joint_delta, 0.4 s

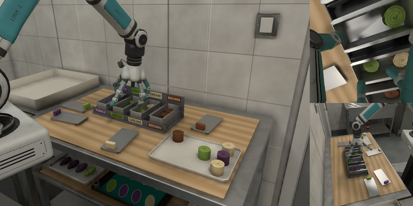R joints -9 34 98 10 51 64, 595 123 104, -6 12 -99, 47 -87 -13, 95, tips 0 -55 147, 113 -37 129, 33 45 147, -32 44 146, -111 -36 131. Torso joints 713. Base. Camera -31 -641 492, 65 65 -39, 70 -71 -2

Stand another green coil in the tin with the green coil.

R498534505505462489501t500500500i500501500m500500500r500500500l498500498 B500500500
